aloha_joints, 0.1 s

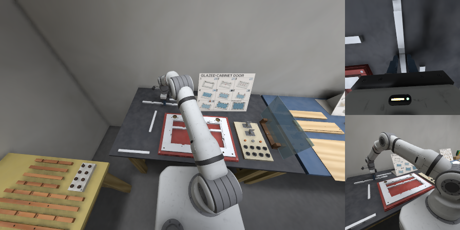R joints -20 64 60 0 56 115, 720 238 20, -1 0 -100, 100 -10 -1, 25. Torso joints 513. Base. Camera 0 152 738, 63 2 -78, 3 -100 0
[-0.345, 1.123, 1.049, 0.002, 0.979, 2.011, 0.23, 0.513, 0.000, 0.000, 0.000]

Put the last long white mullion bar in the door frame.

[-0.345, 1.134, 1.046, 0.002, 0.970, 2.011, 0.22, 0.513, 0.000, 0.000, 0.000]
